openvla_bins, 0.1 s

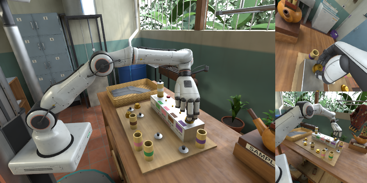R 262 120 740, 7 91 41, -11 42 -90, 23, tips 21 43 176, 34 88 178, 8 88 178, -14 61 80, -31 59 72. Base. Camera 568, -7 -91 -42

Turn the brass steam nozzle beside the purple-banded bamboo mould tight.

128 128 128 128 128 128 47 128 127 128 128 129 128 128 129 128 128 128 128 128 128 128 128 128 128
